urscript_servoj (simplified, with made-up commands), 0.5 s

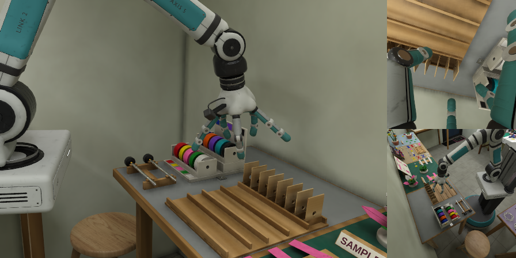R joints -4 14 110 8 42 -74, 599 67 154, 24 12 -96, 27 95 18, 102, tips 0 -64 147, 112 -36 129, 34 46 147, -33 46 147, -113 -36 129. Torso joints 593. Base. Camera 300 -808 448, 19 94 -28, 98 -18 4
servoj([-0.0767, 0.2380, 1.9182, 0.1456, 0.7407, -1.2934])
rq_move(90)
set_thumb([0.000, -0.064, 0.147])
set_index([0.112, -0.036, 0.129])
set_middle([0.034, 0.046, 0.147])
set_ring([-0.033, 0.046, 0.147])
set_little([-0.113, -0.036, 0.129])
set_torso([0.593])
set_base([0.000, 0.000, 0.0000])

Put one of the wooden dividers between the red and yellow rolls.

servoj([-0.0035, 0.2962, 1.8491, 0.1789, 0.7478, -1.5253])
rq_move(152)
set_thumb([0.000, -0.046, 0.147])
set_middle([0.021, 0.028, 0.147])
set_ring([-0.020, 0.027, 0.147])
set_base([0.000, 0.000, 0.0001])
